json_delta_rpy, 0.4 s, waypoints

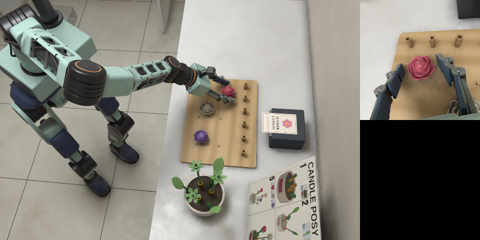R 530 370 40, 47 54 -69, 75 -66 0, 70. Camera 916 -268 1162, -35 34 -87, 78 62 -7

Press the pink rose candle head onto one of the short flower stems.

{"arm": {"position": {"x": -0.1, "y": -0.4, "z": 0.5}, "rotation": {"roll": 0.1, "pitch": -0.1, "yaw": -0.2}, "grip": 0.22}}
